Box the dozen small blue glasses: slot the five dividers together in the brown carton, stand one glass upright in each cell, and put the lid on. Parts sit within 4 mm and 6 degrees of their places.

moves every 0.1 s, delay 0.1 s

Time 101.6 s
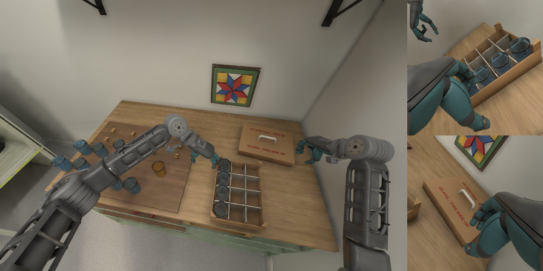C550 R606635337500600500483500599034t515522624i523571625m506571625r490541567e594626236 L496644335500600500403500523070t515496625i524411625m506410625r490460566e404608285

L445498487499505501500
L445500487499505500500
L445500487499506500500
L445501487499506500500
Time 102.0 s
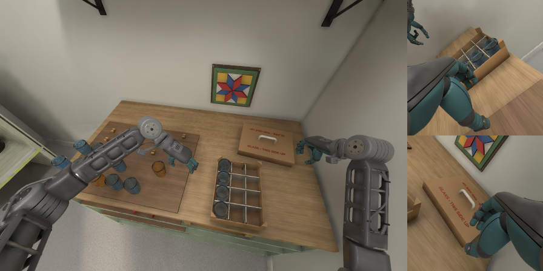C550 R606635337500600500483500599034t515522624i523571625m506571625r490541567e594626236 L477644330500600500404500529070t515496625i524411625m506410625r490460566e392606279

L445500488500505500500
L445500488500505500500
L445500487499505500500
L445501487499505501500
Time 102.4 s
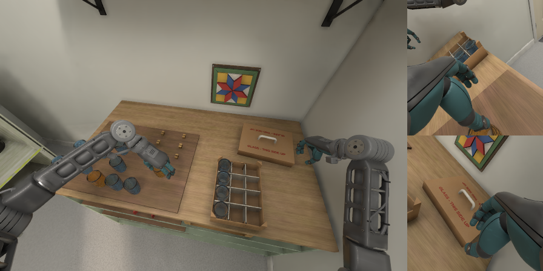C550 R606635337500600500483500599034t515522624i523571625m506571625r490541567e594626236 L454644325501600501407500536070t515496625i524411625m506410625r490460566e377601268

L445501487499504501500
L447502488500504500500
L456504490
L468507493
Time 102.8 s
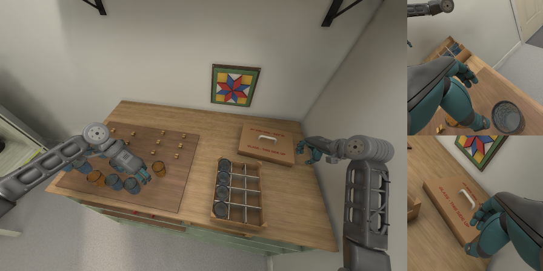C550 R605635337500600500483500599034t515522624i523571625m506571625r490541567e594626236 L430644319501600501410500543070t515496625i524411625m506410625r490460566e364590255

L484506496
L494503498
hold
hold
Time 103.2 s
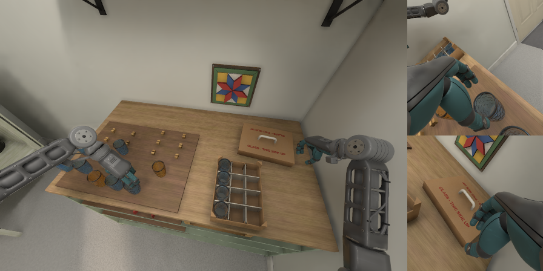C550 R606635337500600500483500599034t515522624i523571625m506571625r490541567e594626236 L424646318500600501410500543070t515496625i524411625m506410625r490460566e363588253

L501509501t500496500i500505500m500505500
L501518502e503505504
L500522501499501500500t500496500i500505500m500505500
L500518501t500496500i500505500m500505500
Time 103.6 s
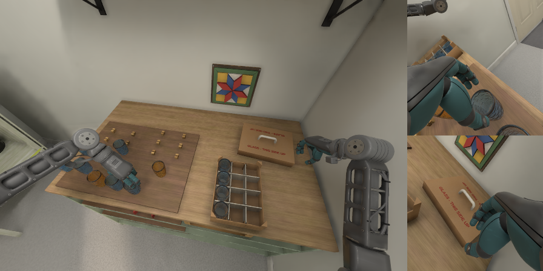C550 R606635337500600500483500599034t515522624i523571625m506571625r490541567e594626236 L424651318500600500410500543062t515492625i524415625m506415625r490460566e364589254

L500514500t500496500i500505500m500505500
L500510499t500496500i500505500m500505500
L500505500t500496500i500505500m500505500
Lt500496500i500505500m500505500
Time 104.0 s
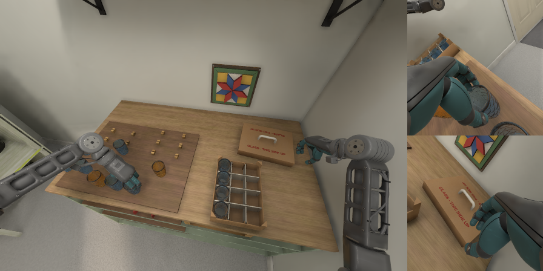C550 R606635337500600500483500599034t515522624i523571625m506571625r490541567e594626236 L424655318500600500410500543051t515488625i524421625m506421625r490460566e364591255

Lt500496500i500505500m500505500
Lt500499500i499501500m501500500
Lt500493499i499502499m500502499r500500499
Lt501487498i499504499m500504498r500500497
Lt501485498i499507499m500506498
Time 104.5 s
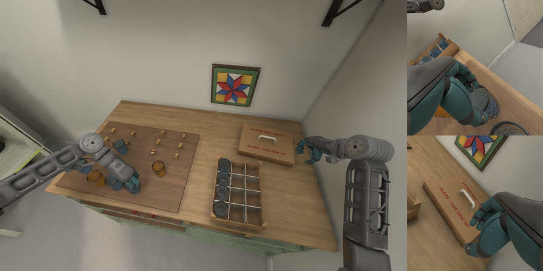C550 R606635337500600500483500599034t515522624i523571625m506571625r490541567e594626236 L424655318500600500410500543048t515486624i524423625m506423625r490460565e364591255

L500498500r500500497
L500491500t501486498i499509499m500508499r500500497
L502481499
L511470497r500500497
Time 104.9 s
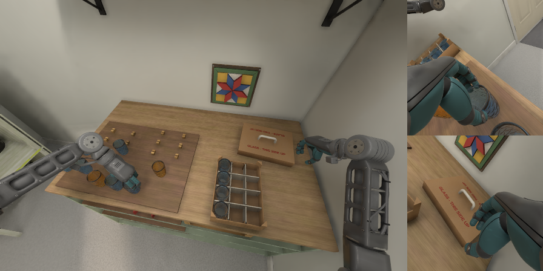C550 R606635337500600500483500599034t515522624i523571625m506571625r490541567e594626236 L424652318500600500410500543047t515485624i524424625m506423625r490460561e364590255

L523462495500501501500
L537464492500503500500r500499497
L546471489500505500500
L552480487500507500500
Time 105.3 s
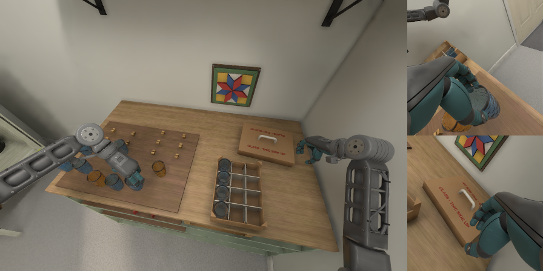C550 R605635337500600500483500599034t515522624i523571625m506571625r490541567e594626236 L435640316500600500411500546047t515486624i524424625m506424625r490459558e365589256

L554485487500508500500t500485498i500507499r500499498
L555490486500508500500e525518526
L555492486500508499500
L554494487500508499500
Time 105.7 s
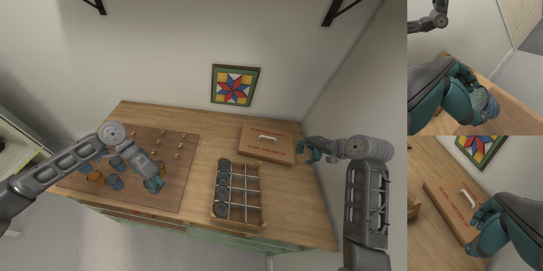C550 R606634337500600500483500599034t515522624i523571625m506571625r490541567e594626236 L459634310500600500417500556047t515486624i524424625m506423625r490458556e376598268

L555496487500508499500
L556498486500508500500
L556499486500509500500
L555499486500509500500
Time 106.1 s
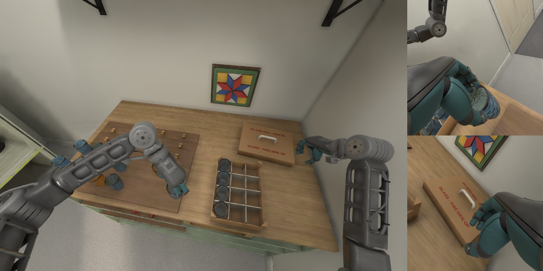C550 R606635337500600500483500599034t515522624i523571625m506571625r490541567e594626236 L481633304500600500424500566047t515486624i524424625m506423625r490458556e392606279

L555500487500508499500
L555500486500508499500e547505520
L555500486500508500500
L555499487501508500500
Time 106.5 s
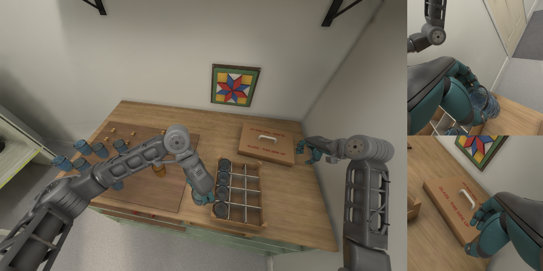C550 R605635337500600500483500599034t515522624i523571625m506571625r490541567e594626236 L504633299500600499433500574047t515486624i524424625m506423625r490458556e411609287

L555500487501508499500t502485498r500499500
L555500486500507499500
L553500487500506499500
L544503489500504500500
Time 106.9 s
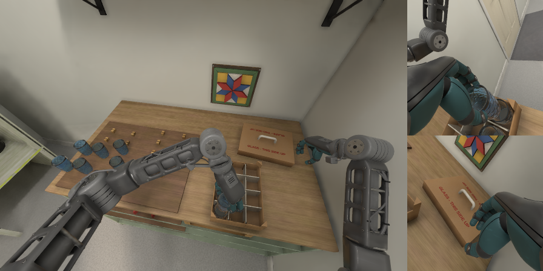C550 R606635337500600500483500599034t515522624i523571625m506571625r490541567e594626236 L526634293500600499440500580047t515486624i524424625m506423625r490457556e433609291

L532506492
L517506495
hold
hold
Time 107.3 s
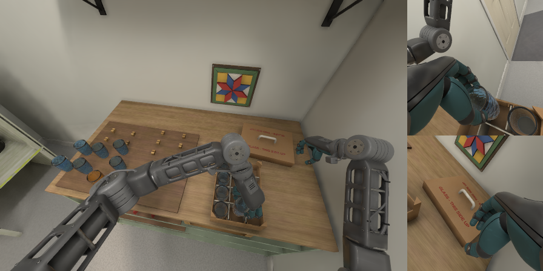C550 R606635337500600500483500599034t515522624i523571625m506571625r490541567e594626236 L535635291500600500442500581046t516485624i525425625m506423625r490457556e441609291

hold
hold
L501507500
L501514500
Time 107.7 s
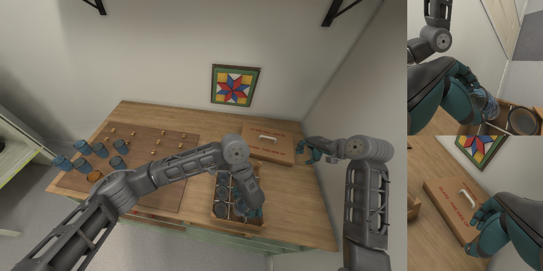C550 R606635337500600500483500599034t515522624i523571625m506571625r490541567e594626236 L535635291500600500442500581046t516485624i525425625m506423625r490457556e441609291

L501523499
L501526499
L500529500
L500529500
